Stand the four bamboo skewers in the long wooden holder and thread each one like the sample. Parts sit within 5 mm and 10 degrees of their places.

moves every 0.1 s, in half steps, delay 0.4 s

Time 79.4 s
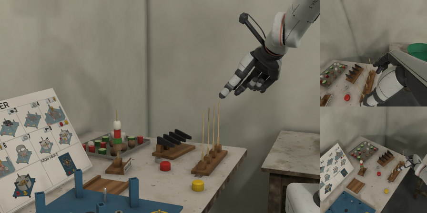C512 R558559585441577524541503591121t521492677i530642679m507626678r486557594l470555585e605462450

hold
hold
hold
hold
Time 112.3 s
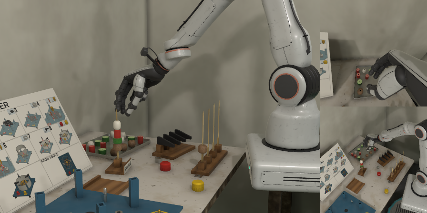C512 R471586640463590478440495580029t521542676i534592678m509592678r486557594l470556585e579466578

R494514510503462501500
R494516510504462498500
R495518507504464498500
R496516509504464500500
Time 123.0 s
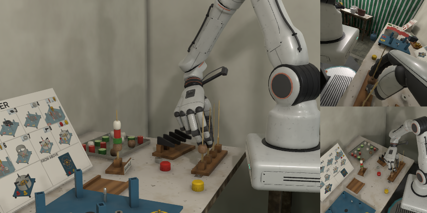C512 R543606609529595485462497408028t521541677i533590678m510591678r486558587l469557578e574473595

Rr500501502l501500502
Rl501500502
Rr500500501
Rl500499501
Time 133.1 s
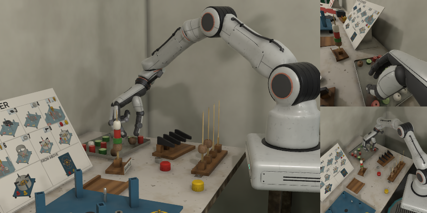C512 R472613659511594468406500466029t522541677i534591678m509592678r486557594l469555585e552509623

R483500453498488501500
R492498475
hold
hold
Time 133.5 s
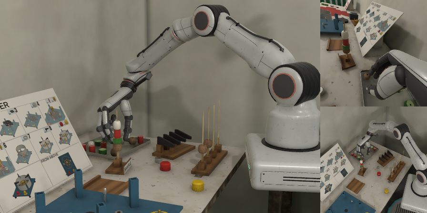C512 R463613641517594471413500451029t522541677i534591678m509592678r486557594l469555585e545507616

hold
R503510501
R503522501
R504528500
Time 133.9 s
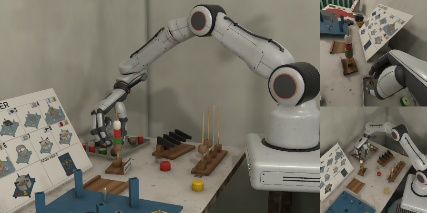C512 R461613635518594472416500446029t522541677i534591678m509592678r486557594l469555585e542507614

R503524501
R503522501
R502518499
R501510497
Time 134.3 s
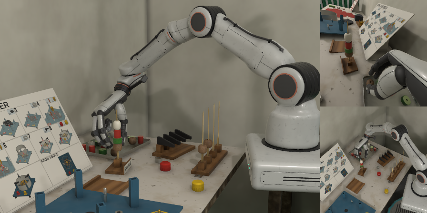C512 R461616635518594471416500446029t522541677i534591678m509592678r486557594l469555585e542509614

hold
hold
Rt500504500i500497500m500497500
Rt500506500i500495500m500495500
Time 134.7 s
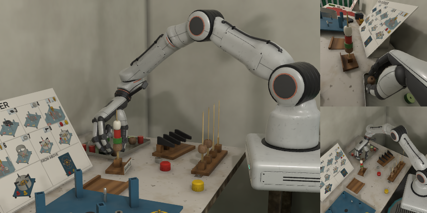C512 R461621635518594471416500446029t522541677i534591678m509592678r486557594l469555585e541512616

Rt500506500i500495500m500495500
Rt500501500i500498500m500499500
Rt500505498i499498499m500499499r500500498l501500499
Rr500500496l501501497
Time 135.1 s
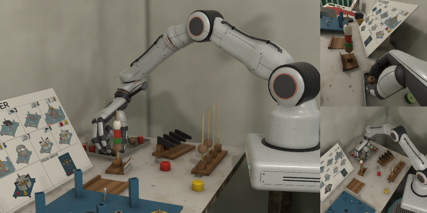C512 R461622635518594471416500446026t522543677i534590678m509590678r486557594l469555585e541512616

Rt500507498i499497499m500497499r500500496l501501496
Rt500505499r500500496l501500496
Rr500501496l500501497
hold
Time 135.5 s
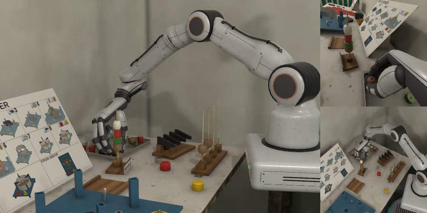C512 R461622635518594471416500446022t522545677i534588678m509588678r486557593l470555584e541512616

hold
R502474499
R504448500
R519428497501496502500
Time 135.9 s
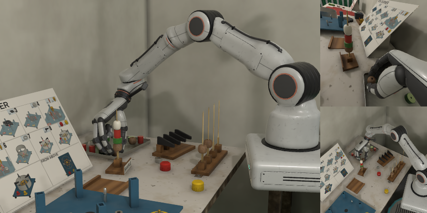C512 R461622635518594471416500446021t522545677i534587678m509588678r486558588l470557579e541512616

R538426492500492500500
R560428490500490500500
R577432488499486498500
R586436488497484499500
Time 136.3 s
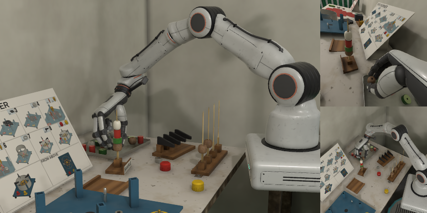C512 R462615635518594471416500446021t522545677i534587678m509587678r486558587l470557579e542509615

R584436489497482499500
R583438487497482499500
R585436486499482498500
R588438487499482498500
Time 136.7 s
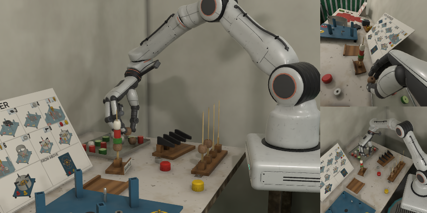C512 R475600633519595474421499439021t522546677i534587678m509587678r486558587l470557579e550496610

R590440488496482497500
R590444488496482497500
R589448486499482498500
R596452486499480498500
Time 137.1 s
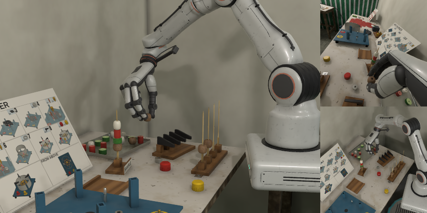C512 R493587631521595476429499430020t522546677i534587678m509587678r486558587l470557579e560484605

R596458486496480497500
R598466486496478497500
R600474486498478496500
R600484486498478496500
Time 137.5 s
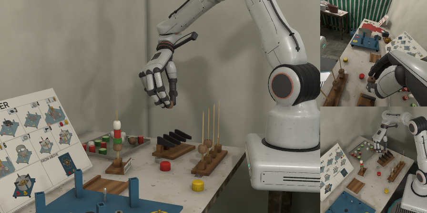C512 R513575628524595480439498421020t522546677i534587678m509587678r486558587l470557579e571475598

R595492488497480499500
R576498491497482499500
R555502493498488496500
R527504495498494496500
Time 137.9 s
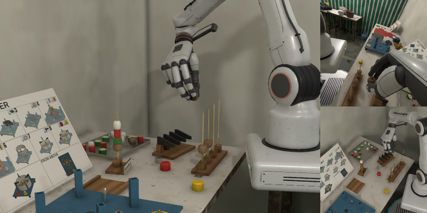C512 R534569626527595483452498412020t522546677i534587678m509587678r486558587l470557579e580469591

hold
hold
hold
hold
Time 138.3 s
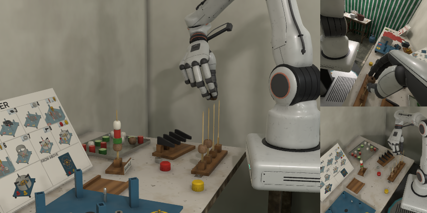C512 R548569624528595485461497408020t522546677i534587678m509587678r486558587l470557579e585467586

hold
hold
hold
hold
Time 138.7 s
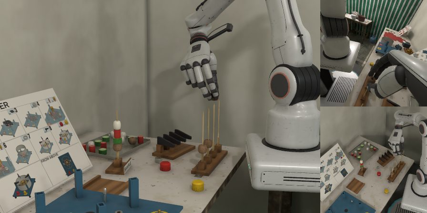C512 R549569624529595485462497408020t522546677i534587678m509587678r486558587l470557579e585467586

R503508501
R503516501
R503516501
R502512499
R502506499
hold
R499500498
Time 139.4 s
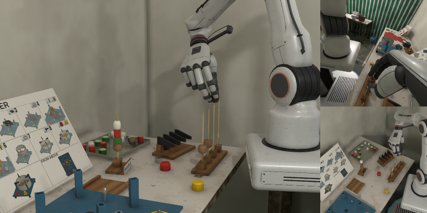C512 R549571624529594485462497408020t522546677i534587678m509587678r486558587l470557579e585467587

hold
R499502498
R502520499
R502544499
R502566499
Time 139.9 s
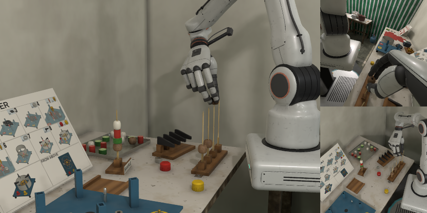C512 R549572624529595485462497408020t522546677i534587678m509587678r486558587l470557579e584467588

R500578500
R500584500
R500584500
R502574499
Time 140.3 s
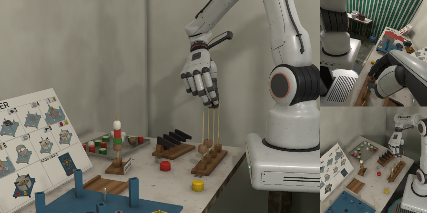C512 R549577624529594485462497408020t522546677i534587678m509587678r486558587l470557579e583468590

R501562497
R499542498
R500526500t500503500i500499500r500500499l500500499
R502512499t500501500m500499500l500500499
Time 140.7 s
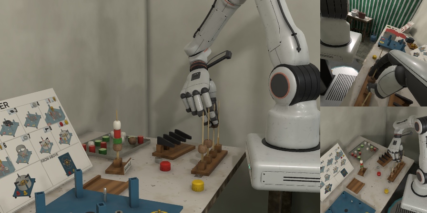C512 R549595624530594484462496408020t522546677i534587678m509587678r486558587l470557579e578473599

Rt500499500i500501500m500501500r500500501l500500501
Ri500501500m500502500r500500501l500500501
Rt500498500i500502500m500503500
Rt500497500i500503500m500503500
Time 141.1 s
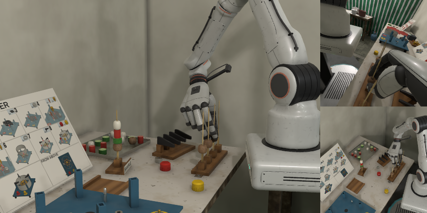C512 R549606624529594484462497408021t522545677i534587678m509587678r486558587l469557579e575477604

hold
Rr500500501l501500501
Rr500500503l501500502
hold
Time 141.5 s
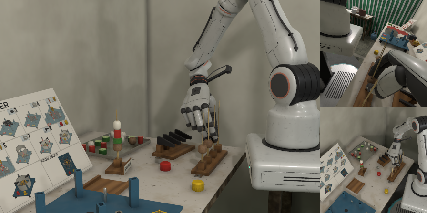C512 R549606624529595485462497408024t521544677i534589678m509589678r486558587l469557579e575477604

Rr500500503l500500502
Rr500500503l500500502
hold
Rr500499502l500499502
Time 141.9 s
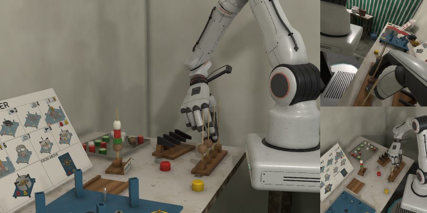C512 R549606624529595485462497408028t521542677i534591678m509591678r486558589l469557580e575477604

R500496500
R500474500l501499501
R499446498l501499501
R501418497
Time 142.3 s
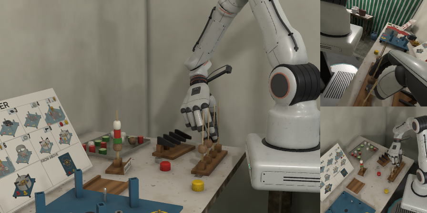C512 R549606624529595485462497408028t521542677i534591678m509591678r486558592l469557582e575476604

R502400499
R500390500
R496392502499502498500
R475412517499510498500
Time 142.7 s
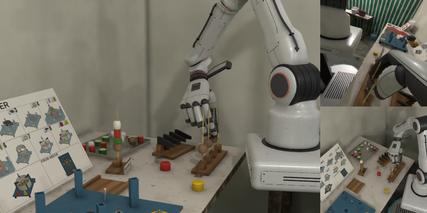C512 R549601625529595485462497408028t521542677i534591678m509591678r486557593l470556584e577474601

R450432539499518498500
R430466553499526498500
R419494561502530499500
R413512564503532501500
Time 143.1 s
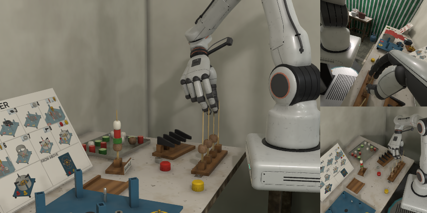C512 R548579625528595486462498408029t521542677i534591678m509591678r486557594l470555584e583468590

R413518564504534503500
R413526564505534502500
R419532561506532504500
R420538558506532504500
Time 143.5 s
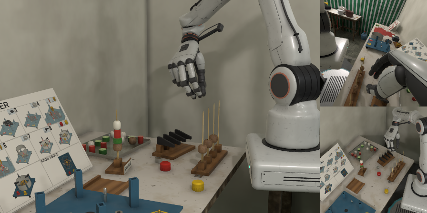C512 R535569635526595482446498416029t521541677i534591678m509591678r486557594l470555584e580471596

R420544558506534504500
R425552556506532504500
R427558555507532505500
R429564551507530505500
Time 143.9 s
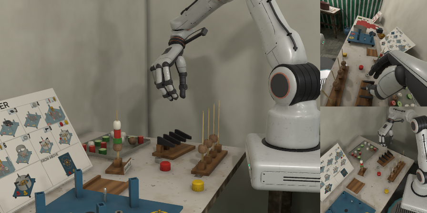C512 R516575648521595478428500431029t521541677i534591678m509591678r486557594l470555584e573479607

R433570549506530504500
R437574547506530504500
R437574545506530504500
R439572544508528503500
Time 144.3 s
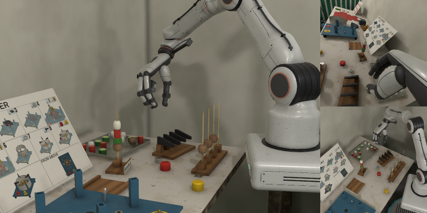C512 R499585661514596476413500450029t521541677i534591678m509591678r486557594l470555585e567488615

R443570542508526503500
R454556534506522504500
R469538522504516504500
R483518511504510504500
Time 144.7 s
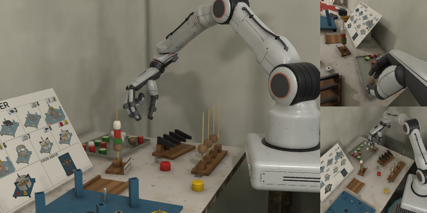C512 R485601671508597475405501470029t521541677i534591678m509591678r486557593l470555585e561499623

R496506502
hold
R502498499503500501500
R502500499
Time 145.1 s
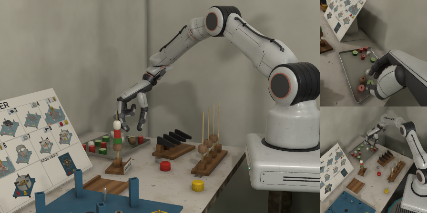C512 R474613679504597476401500485029t521541677i534591678m509591678r486557593l470555585e556509627

R502510499
R504522498501500502500
R504528498
R502524499
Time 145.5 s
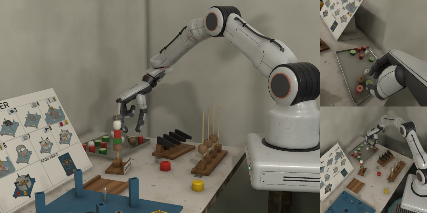C512 R474614680503597478401500487029t521541677i534591678m509591678r486557593l470555585e556509626

R502522499
R504520498
hold
R502500499
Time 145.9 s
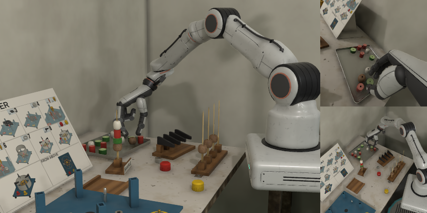C512 R474618680502598478401499487029t521541677i534591678m509591678r486557593l470555585e556510627

Rm500501500
Rt500504500i500497500m500498500
Rt500506500i500495500m500496501
Ri500495500
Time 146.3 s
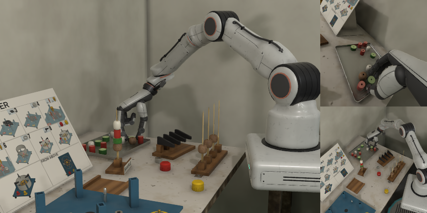C512 R474622680502598478401499487028t521541677i534591678m509591678r486557593l470555585e555512628

R503500496t500501500i500499500m500496501
Rt500503499i500497499m500499499
Rt501506498i499496499m500499499r500500498l500501498
Ri499497499r500500496l501501496
Ri499497499r500500496
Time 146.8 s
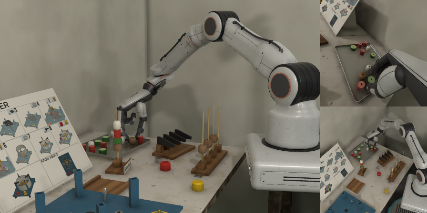C512 R474622680502598478401499487023t521544677i534589679m509588678r486557593l470555585e555512628

Rm500498500r500500496l500501496
hold
Rt500505499i500496499r499501497
R501496497
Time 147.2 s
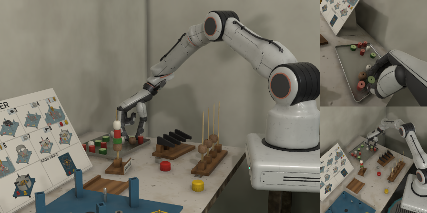C512 R474622680502598478401499487022t521545677i534588678m509588678r486557592l470556583e555512628

R501474497
R504448496500498500500
R513426482501492502500
R529424463500486500500
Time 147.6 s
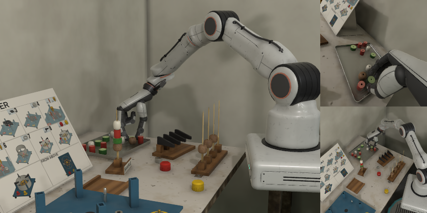C512 R474622680502598478401499487022t521545677i534588678m509588678r486557587l469557579e555512628

R540428442500478500500
R551436427500472500500
R556440420499468498500
R559442421497468499500
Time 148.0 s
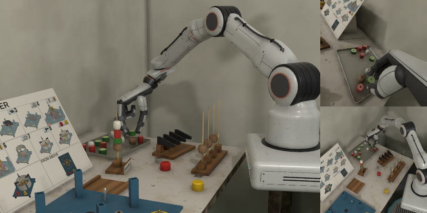C512 R475613679502598479401498484022t521545677i534588678m509588678r486558587l469557579e557507626

R557442422497468499500
R557442422496468497500
R556440420496468497500
R554444421496470497500
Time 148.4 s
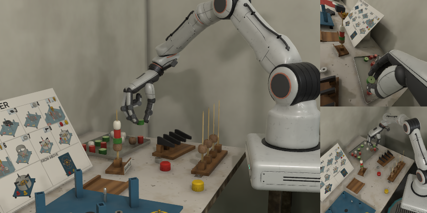C512 R485599665505598481406498466022t521545677i534588678m509588678r486558587l469557579e563492617

R558444419496468497500
R558448419496468497500
R559452417496466497500
R559458417497466499500
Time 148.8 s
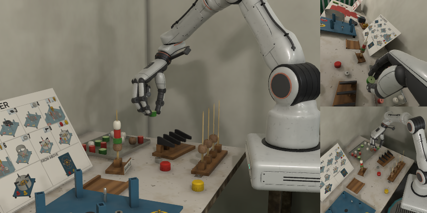C512 R497587649509598483416499446022t521545677i534588678m509588678r486558587l469557579e569481606

R562462413497464499500
R565468411496462497500
R563476412496462497500t502506499m500498499r500501499l501500499
R563482415496462497500
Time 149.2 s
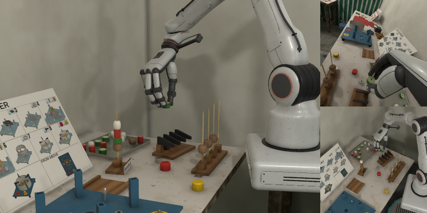C512 R509576632514598486431499427022t521545677i534588678m509588678r486558587l469557579e575472594

R564488414496462497500
R558496419496464497500
R549502433496470497500
R533502454496480497500
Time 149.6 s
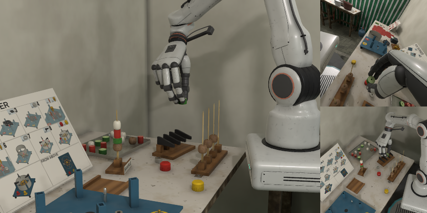C512 R522570613517598491453499412022t521545677i534588678m509588678r486558586l469557578e583466580

R518502478
R505502493497498499500
hold
hold
